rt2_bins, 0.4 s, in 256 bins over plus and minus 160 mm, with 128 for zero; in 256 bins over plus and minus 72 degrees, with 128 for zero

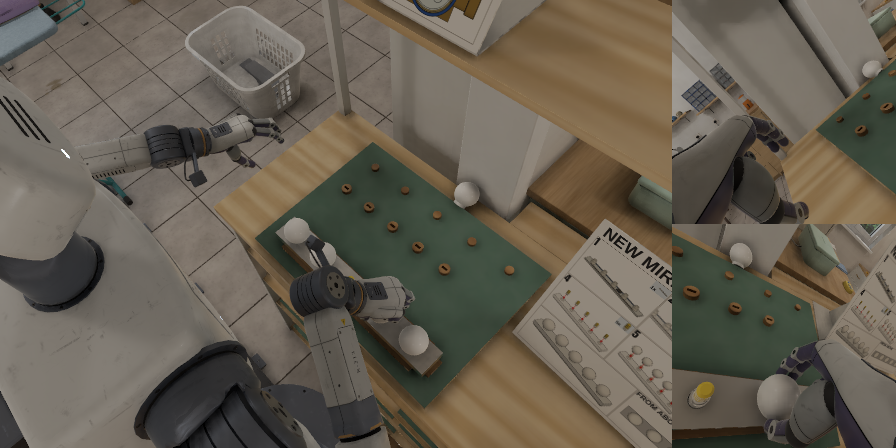R 373 -81 82, 0 1 -100, 91 -41 -1, 48, tips 12 12 124, 24 76 125, 6 75 125, -10 43 55, -22 42 50. L 437 353 136, 45 -10 -88, -86 20 -47, 71, tips 15 -4 124, 23 -90 125, 6 -90 125, -10 -40 66, -21 -39 60. Base. Camera 135 -373 1022, 27 45 -85, 74 -67 -12

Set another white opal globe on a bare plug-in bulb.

0 128 128 128 128 128 188 85 129 124 128 128 136 128 128 137 128 128 126 133 129 126 132 128 128 128 128 128 128 65 128 128 128 128 128 128 128 128 128 128 128 128 128 128 128 128 128 128
